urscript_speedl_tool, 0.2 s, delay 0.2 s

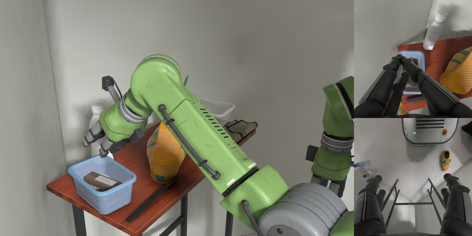R 327 499 648, 0 100 0, -57 0 -82, 126, tips 18 -74 147, 18 74 147, -18 74 147, -18 -74 147. L -152 363 685, -48 72 50, 72 0 69, 0, tips 18 -22 144, 18 -32 158, -18 -10 156, -18 15 156. Camera 510, 0 41 91, 100 -1 0

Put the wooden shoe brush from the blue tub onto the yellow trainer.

speedl(in_tool([0.000, 0.000, 0.000, 0.00, 0.00, 0.00]), a=5) # right
rq_move(0) # right
set_thumb([0.000, 0.000, 0.000]) # right
set_index([0.000, 0.000, 0.000]) # right
set_middle([0.000, 0.000, 0.000]) # right
set_ring([0.000, 0.000, 0.000]) # right
speedl(in_tool([0.007, -0.016, 0.094, -0.03, 0.00, -0.15]), a=5) # left
rq_move(255) # left
set_thumb([0.000, 0.000, -0.013]) # left
set_index([0.000, -0.007, 0.000]) # left
set_middle([0.000, 0.000, 0.000]) # left
set_ring([0.000, 0.000, 0.000]) # left
